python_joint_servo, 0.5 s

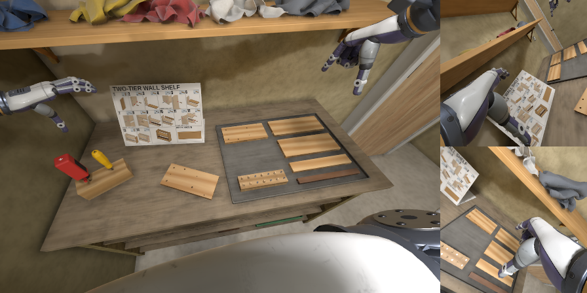R joints 28 107 -3 118 101 -72 26, 426 -413 453, 0 0 -100, 100 1 0, 72, tips 15 -12 123, 15 106 124, 6 44 74, -10 40 66, -22 39 60. L joints 61 65 -49 83 133 -59 -61, 600 304 347, 25 -47 -84, -40 74 -54, 96, tips 15 31 112, 21 -124 112, 4 -124 113, -13 -125 109, -29 -121 88. Torso joints 799. Base. Head -14 52. Camera 122 -18 664, 60 -15 -79, -24 -97 0
right.servo_j([0.482, 1.874, -0.044, 2.054, 1.755, -1.250, 0.458])
right.gripper.move(0.072)
right.move_thumb(0.015, -0.012, 0.123)
right.move_index(0.015, 0.106, 0.124)
right.move_middle(0.006, 0.044, 0.074)
right.move_ring(-0.010, 0.040, 0.066)
right.move_little(-0.022, 0.039, 0.060)
left.servo_j([1.061, 1.141, -0.863, 1.450, 2.326, -1.025, -1.064])
left.gripper.move(0.096)
left.move_thumb(0.015, 0.031, 0.112)
left.move_index(0.021, -0.124, 0.112)
left.move_middle(0.004, -0.124, 0.113)
left.move_ring(-0.013, -0.125, 0.109)
left.move_little(-0.029, -0.121, 0.088)
torso.move(0.799)
base.move(0.000, 0.000, 0.000)
head.move(-0.243, 0.908)

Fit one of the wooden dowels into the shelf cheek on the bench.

right.servo_j([0.369, 1.615, -0.078, 2.125, 1.529, -1.282, 0.385])
right.move_index(0.016, 0.106, 0.124)
right.move_middle(0.006, 0.043, 0.075)
right.move_little(-0.022, 0.039, 0.061)
left.servo_j([1.061, 1.141, -0.863, 1.449, 2.327, -1.026, -1.065])
left.move_middle(0.004, -0.125, 0.113)
head.move(-0.241, 0.908)
